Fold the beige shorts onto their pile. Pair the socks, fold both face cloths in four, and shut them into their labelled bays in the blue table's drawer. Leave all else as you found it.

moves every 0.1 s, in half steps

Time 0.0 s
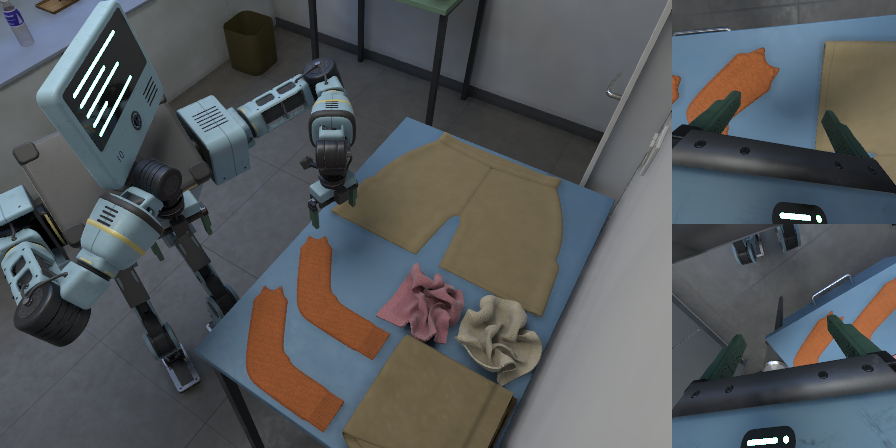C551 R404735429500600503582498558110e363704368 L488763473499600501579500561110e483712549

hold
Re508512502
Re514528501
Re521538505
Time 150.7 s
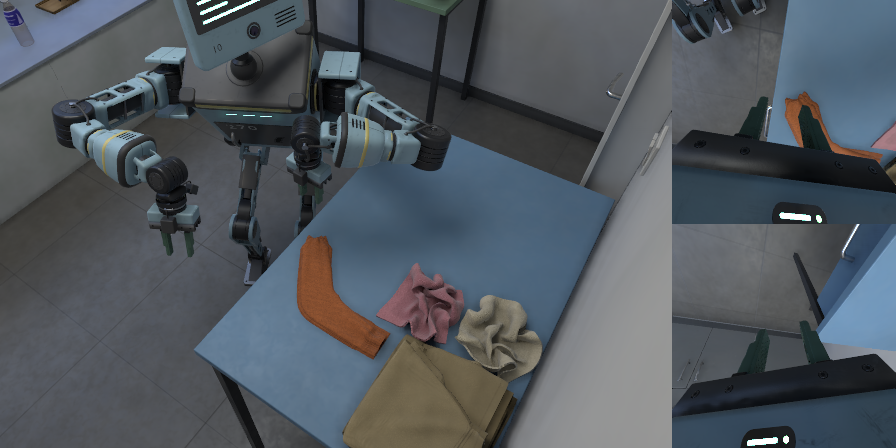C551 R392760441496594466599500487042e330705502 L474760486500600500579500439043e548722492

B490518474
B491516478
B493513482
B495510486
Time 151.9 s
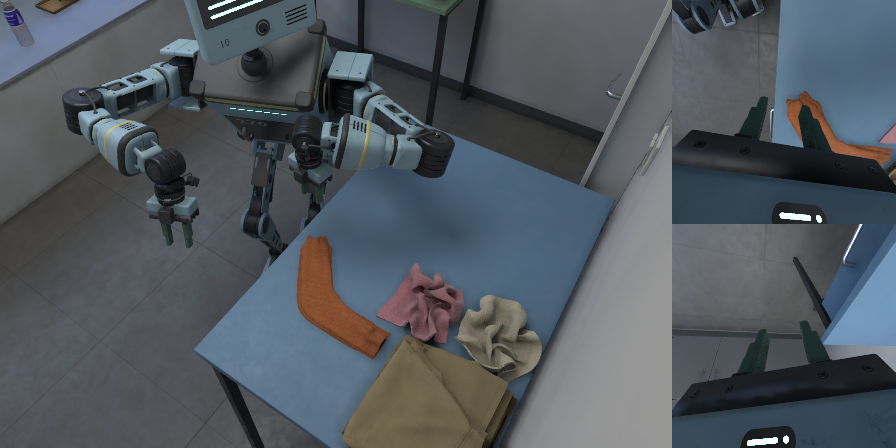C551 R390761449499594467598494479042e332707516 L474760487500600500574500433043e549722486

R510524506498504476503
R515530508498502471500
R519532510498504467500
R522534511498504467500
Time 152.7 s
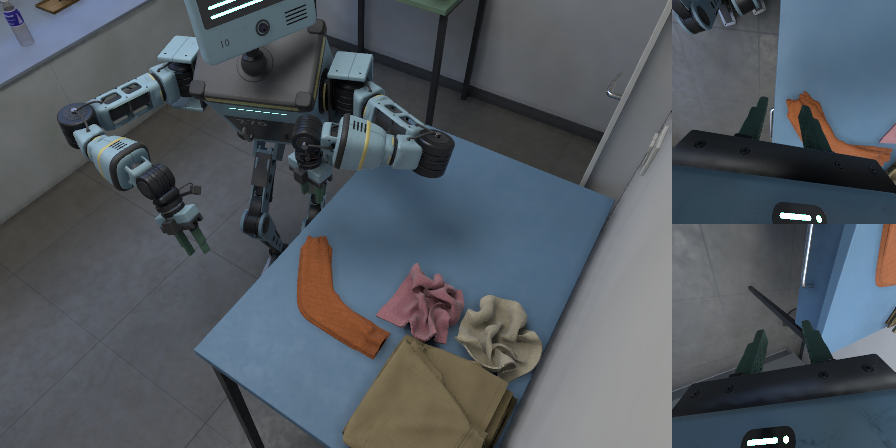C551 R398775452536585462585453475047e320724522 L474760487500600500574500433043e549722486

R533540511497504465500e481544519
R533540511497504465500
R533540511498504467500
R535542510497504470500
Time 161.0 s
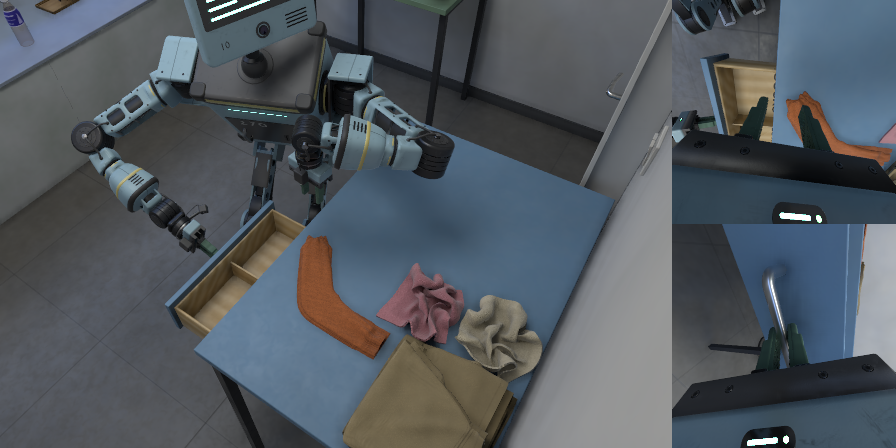C551 R402814474576538447532408479012e308757547 L474760487500600500574500433043e549722486

R488502507
R487502509
R485502510
R483502511
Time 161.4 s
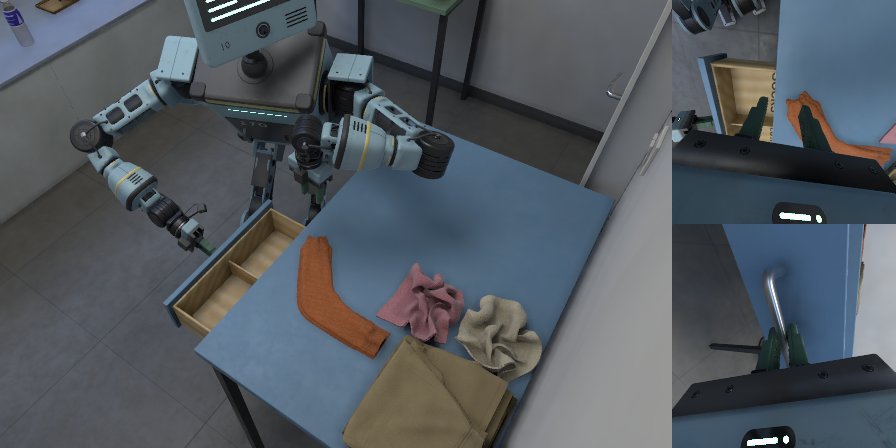C551 R400814475576538447532408479012e307756547 L474760486500600500574500433043e549722486

R483502511
R483502511
R485502510
R485502510
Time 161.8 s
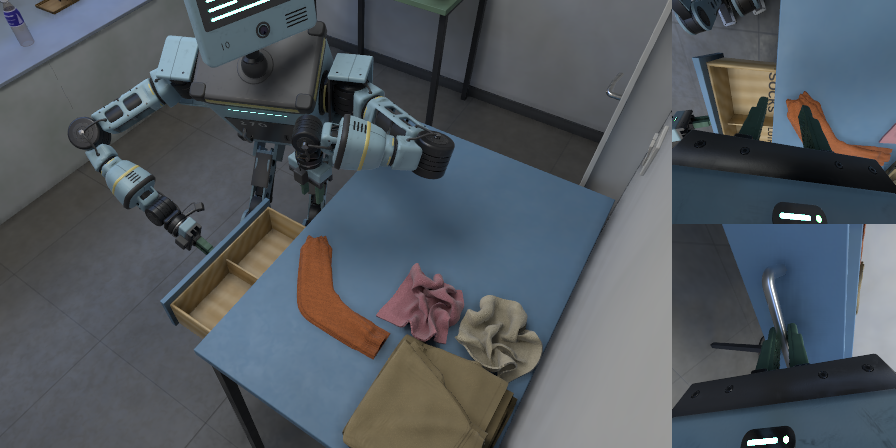C551 R398814476576538447532408479012e306754548 L474760486500600500574500433043e549722486

R483502511
R483502511
R483502511
R485502510
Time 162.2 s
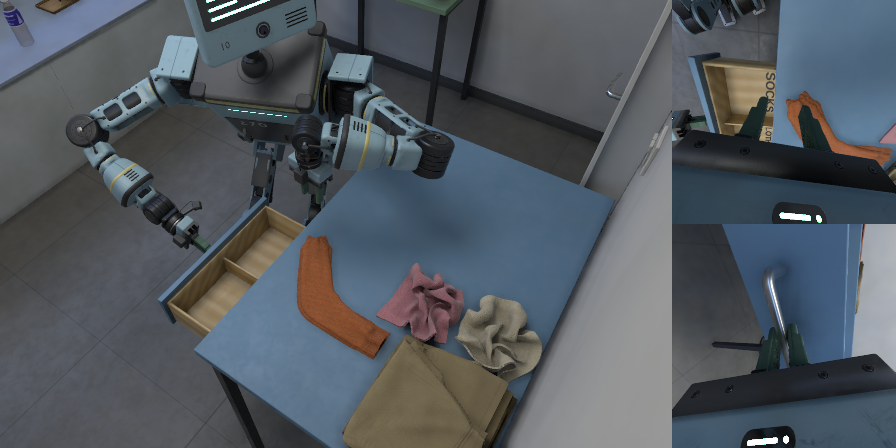C551 R396814478576538447532408479012e305752549 L474760487500600500574500433043e549722486

R485502510
R483502511
R483502511
R483502511
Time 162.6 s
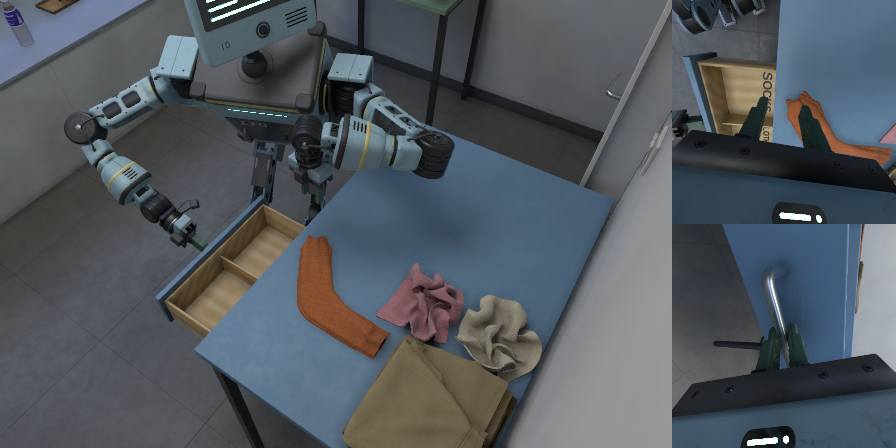C551 R394814479576538447532408479012e304750550 L474760487500600500574500433043e549722486

R485502510
R485502510
R485502510
R483502511
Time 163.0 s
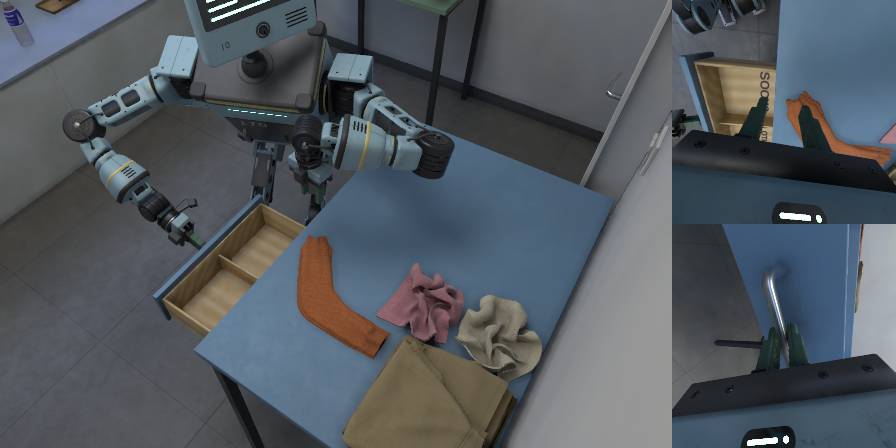C551 R393814480576538448532408479012e304749551 L474760486500600500574500433043e549722486

R483502511
R483502511
R485502510
R485502510
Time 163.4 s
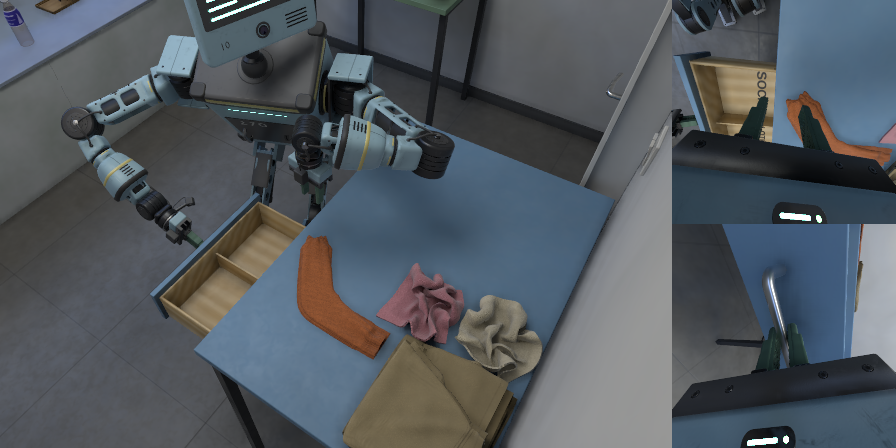C551 R390814482576538448532408479012e303747552 L474760486500600500574500433043e549722486

R483502511
R483502511
R483502511
R485502510
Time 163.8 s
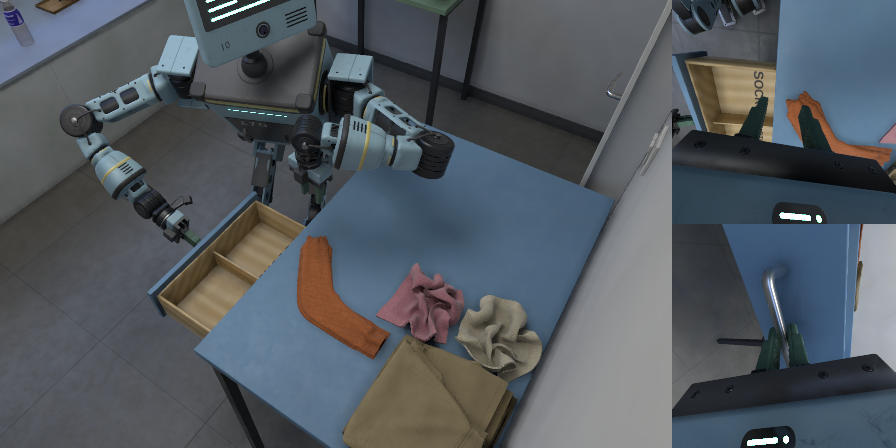C551 R388814483576538448532408479012e302746554 L474760486500600500574500433043e549722486

R485502510
R485502510
R483502511
R483502511
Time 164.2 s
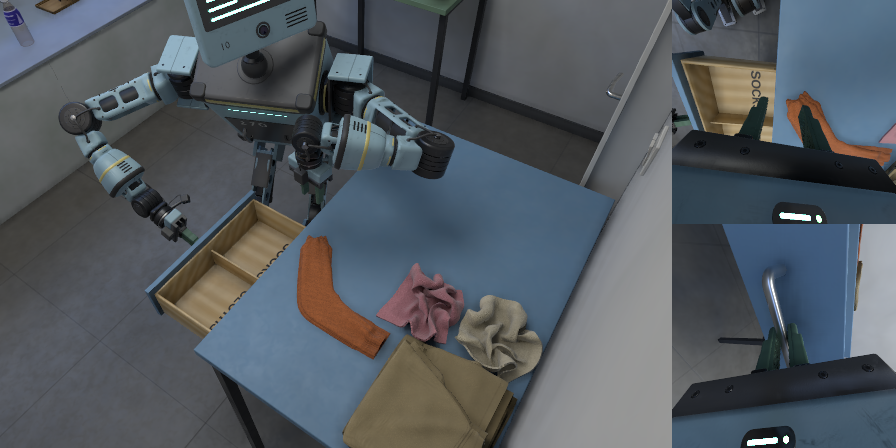C551 R386814485576538448532408479012e301745555 L474760486500600500574500433043e549722486

R483502511
R485502510
R485502510
R485502510
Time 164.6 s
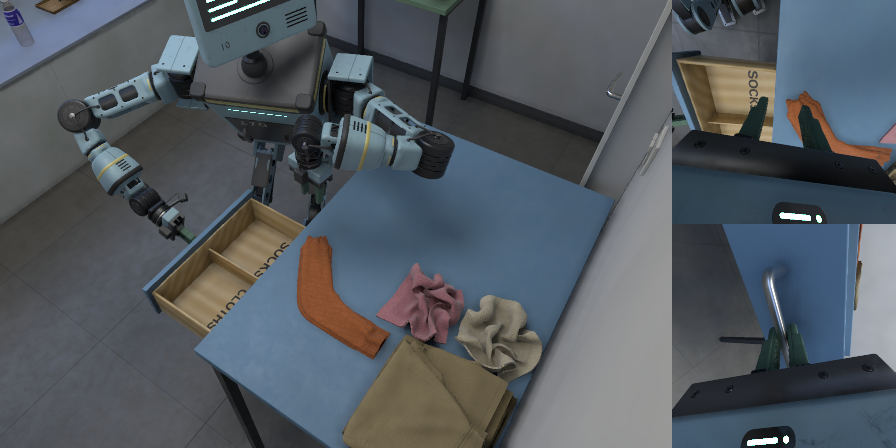C551 R384814486576538448532408479012e300743556 L474760486500600500574500433043e549722486

R483502511
R483502511
R485502510
R485502510
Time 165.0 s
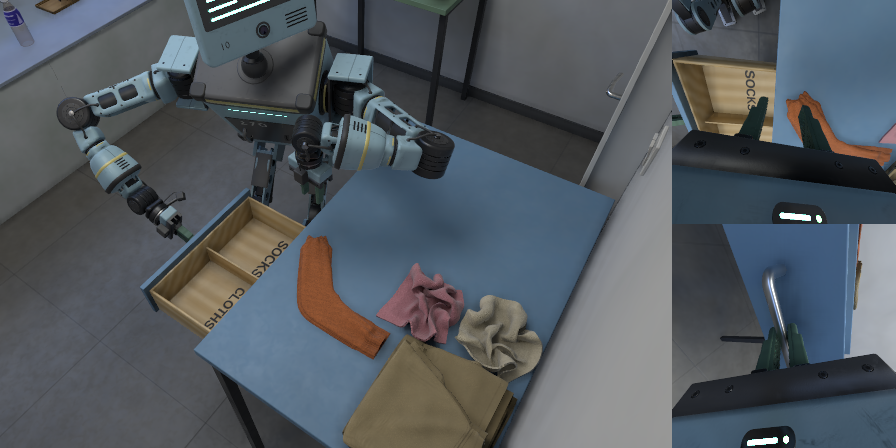C551 R382814488576538448532408479012e300742558 L474760486500600500574500433043e549722486

R483502511
R483502511
R485502510
R485502510
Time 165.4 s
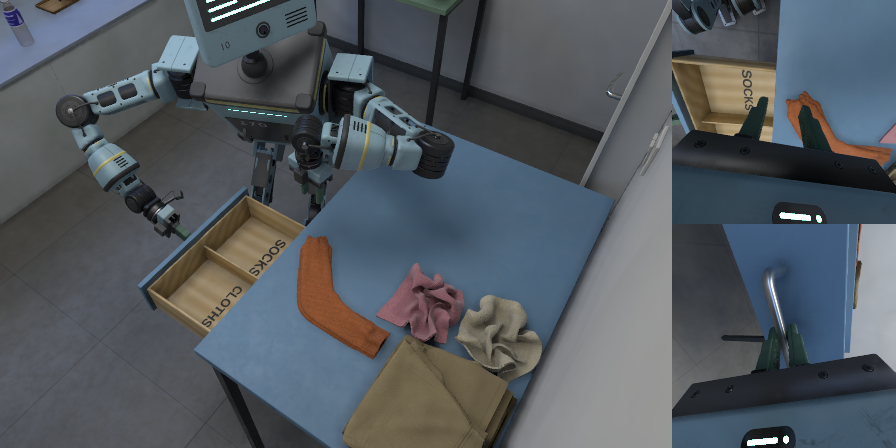C551 R380814489576538448532408479012e299741559 L474760486500600500574500433043e549722486

R485502510
R483502511
R483502511
R485502510
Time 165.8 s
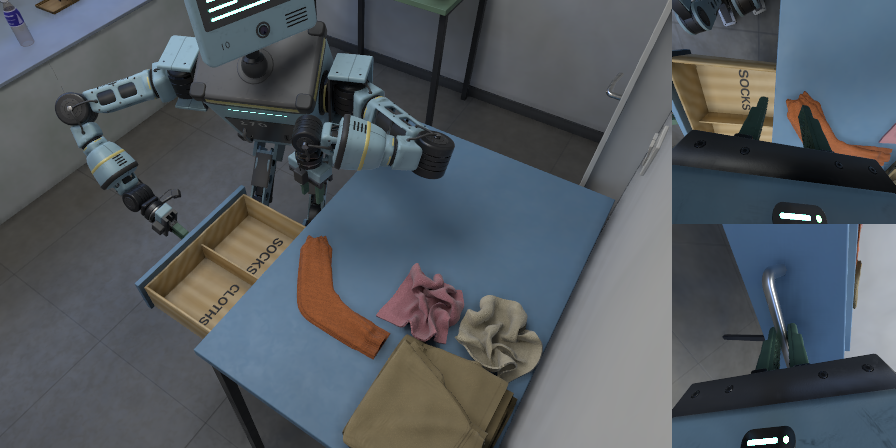C551 R378814491576538448532408479012e299740561 L474760486500600500574500433043e549722486

R485502510
R485502510
R483502511
R483502511
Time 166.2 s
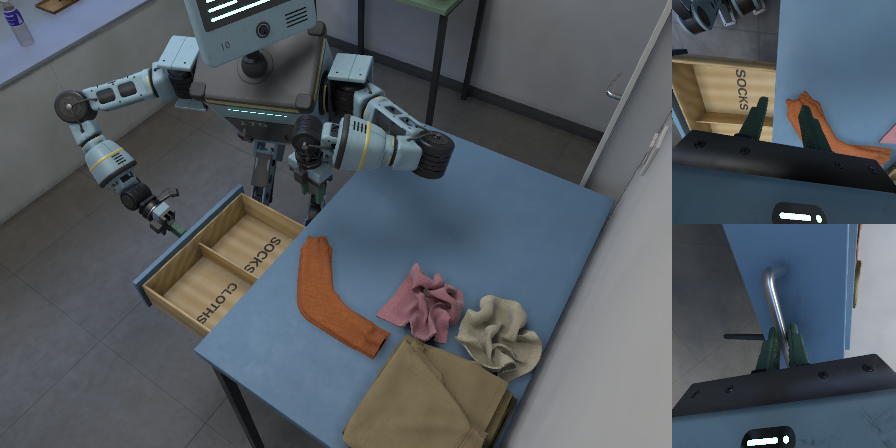C551 R376814492576538448532408479012e298739562 L474760486500600500574500433043e549722486

R485502510
R485502510
R485502510
R483502511
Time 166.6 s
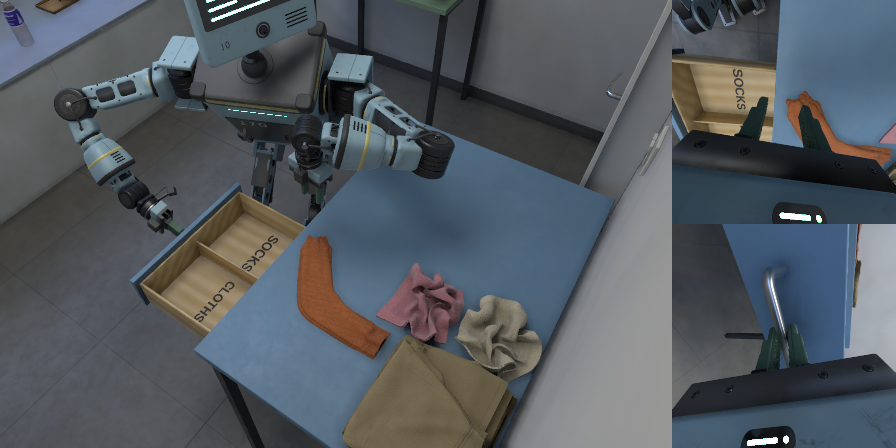C551 R374814494576539448532408479012e298738564 L474760486500600500574500433043e549722486

R483500511
R485500510
R486500508
hold
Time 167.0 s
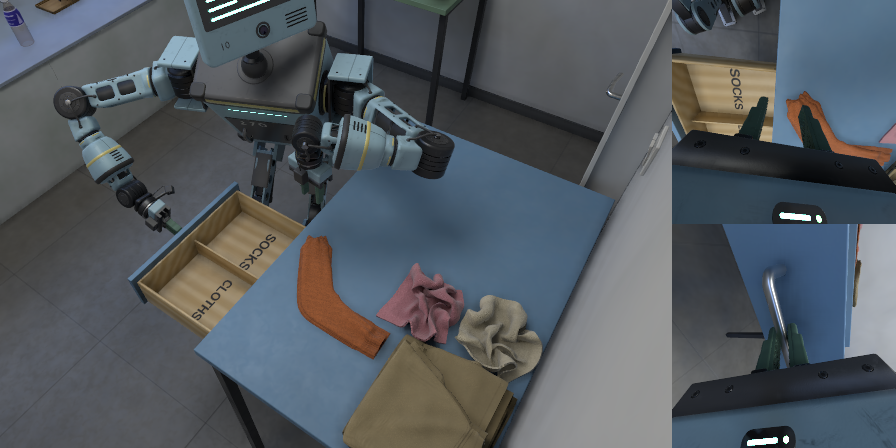C551 R372814495576539448532408479012e297737565 L474760486500600500574500433043e549722486

hold
hold
R500500500500500500500
hold
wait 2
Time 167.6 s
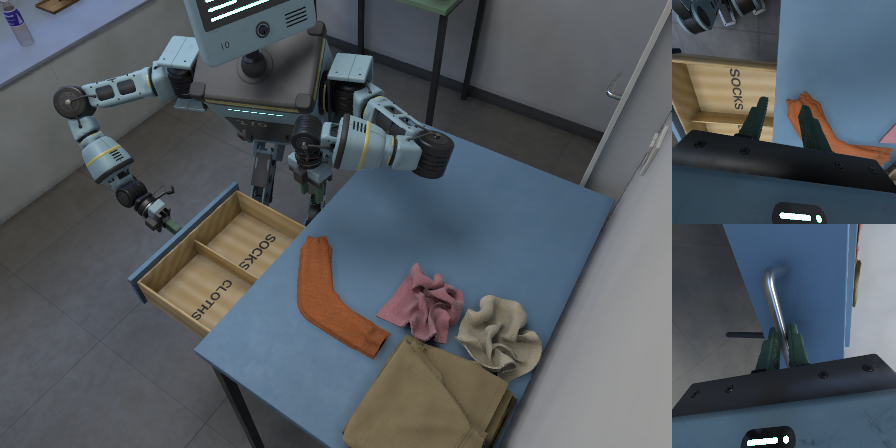C551 R372814495576539448532408479012e297737565 L474760487500600500574500433043e549722486

R498500501500500500523
hold
hold
hold
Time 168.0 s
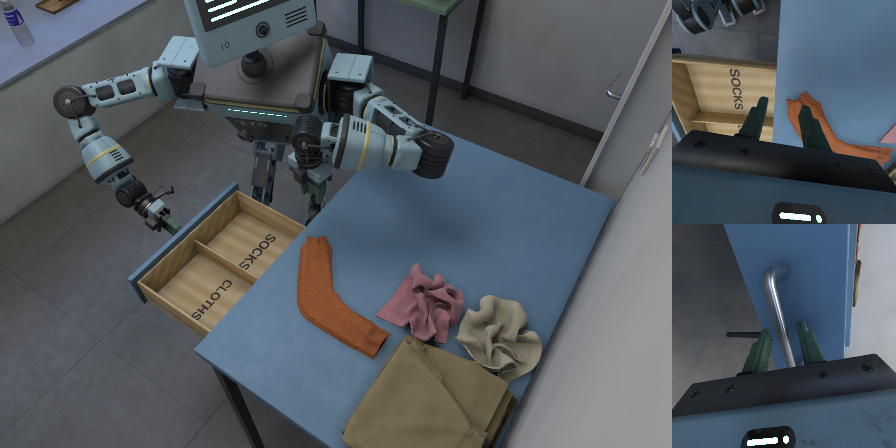C551 R372814495576539448532408479035e297737565 L474760487500600500574500433043e549722486

hold
hold
R496498505502502499500 L500502487500502500500
R490496507502504499500 L500502470500504500500
R489496508 L500504454500508500500
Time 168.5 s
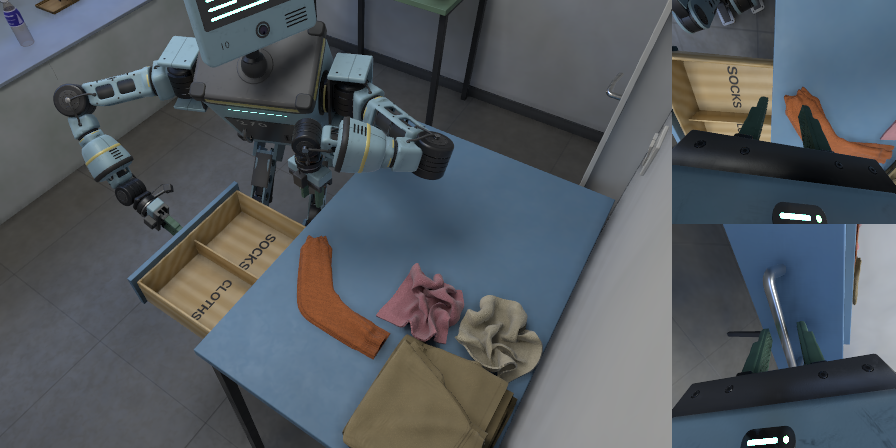C551 R370814496575539447532408477035e297737567 L474760482500600500573500431043e549723486

R489494508500504500500 L499508444500510500503
R487492509500504500500 L499512435500510500500
R483492511500504500500 L500512429500510500504
R483492511500504500500 L501514427498512501500
